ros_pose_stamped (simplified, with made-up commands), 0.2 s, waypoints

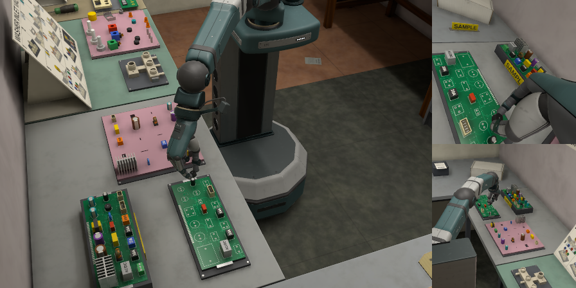R 679 -463 89, 13 23 -96, 51 -85 -14, 3, tips 15 34 124, 16 59 125, 7 44 63. Base. Camera 1462 -667 909, -70 24 -67, 33 95 0
pose: {position: {x: 0.6787, y: -0.4632, z: 0.0887}, orientation: {x: -0.958, y: -0.255, z: -0.092, w: 0.095}}
gripper: {position: 0.0031}
thumb: {thumb_x: 0.0151, thumb_y: 0.0337, thumb_z: 0.1241}
index: {index_x: 0.0158, index_y: 0.0593, index_z: 0.1255}
middle: {middle_x: 0.0069, middle_y: 0.0442, middle_z: 0.0633}
base: {forward: 0.0000, left: 0.0000, turn_left: 0.000}

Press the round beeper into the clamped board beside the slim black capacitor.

pose: {position: {x: 0.6837, y: -0.4619, z: 0.0881}, orientation: {x: -0.958, y: -0.253, z: -0.096, w: 0.093}}
gripper: {position: 0.0000}
thumb: {thumb_x: 0.0160, thumb_y: 0.0446, thumb_z: 0.1206}
index: {index_x: 0.0175, index_y: 0.0480, index_z: 0.1217}
middle: {middle_x: 0.0068, middle_y: 0.0442, middle_z: 0.0631}
